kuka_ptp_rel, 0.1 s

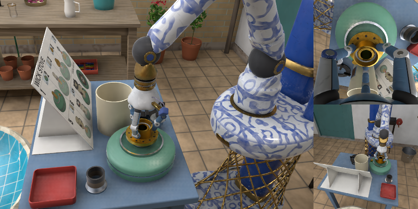R joints 3 24 -11 115 7 42 9, 461 -88 848, 0 0 -100, 89 -45 0, 54, tips 0 -35 146, 32 17 146, -29 17 146. Torso joints 464. Base. Camera 849 486 1424, -49 -65 -58, -83 56 7

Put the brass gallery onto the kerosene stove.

PTP_REL {A1 0.20, A2 0.85, A3 0.19, A4 0.32, A5 0.27, A6 -1.15, A7 -0.25}
GRIP(38.5)
